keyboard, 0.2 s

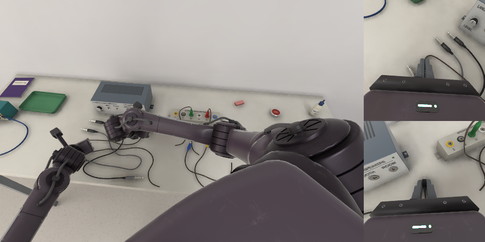R -145 642 458, 31 74 59, 89 0 -46, 12. L -409 642 354, -39 71 59, 83 -1 55, 1. Camera 1463, 0 80 60, 100 0 0

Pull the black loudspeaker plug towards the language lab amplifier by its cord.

R> a1 f3 e1 x12 L> a2 f3 x1
